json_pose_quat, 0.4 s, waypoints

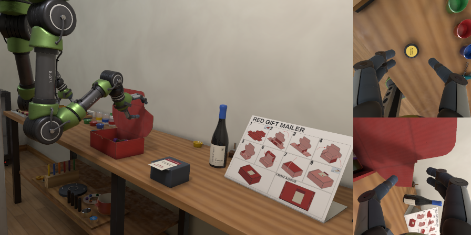R 518 -136 243, 93 13 -35, 37 -12 92, 61, tips 0 -39 145, 12 38 147, -12 39 147. L 428 576 123, 10 18 -98, 87 -50 0, 69, tips 0 44 146, 12 -42 147, -12 -43 147. Base. Camera -256 -1222 463, 67 72 -19, 74 -67 7
{"right": {"position": [0.518, -0.136, 0.243], "rotation": [0.337, 0.592, 0.571, 0.458], "gripper": 0.061, "thumb": [0.000, -0.039, 0.145], "index": [0.012, 0.038, 0.147], "middle": [-0.012, 0.039, 0.147]}, "left": {"position": [0.428, 0.576, 0.123], "rotation": [0.051, -0.861, -0.498, -0.090], "gripper": 0.069, "thumb": [0.000, 0.044, 0.146], "index": [0.012, -0.042, 0.147], "middle": [-0.012, -0.043, 0.147]}, "base": [0.000, 0.000, 0.000]}

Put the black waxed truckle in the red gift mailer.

{"right": {"position": [0.504, -0.184, 0.222], "rotation": [0.223, 0.809, 0.348, 0.419], "gripper": 0.060, "index": [0.012, 0.039, 0.147], "middle": [-0.012, 0.038, 0.147]}, "left": {"rotation": [0.051, -0.861, -0.499, -0.089], "gripper": 0.070, "index": [0.012, -0.043, 0.147]}}
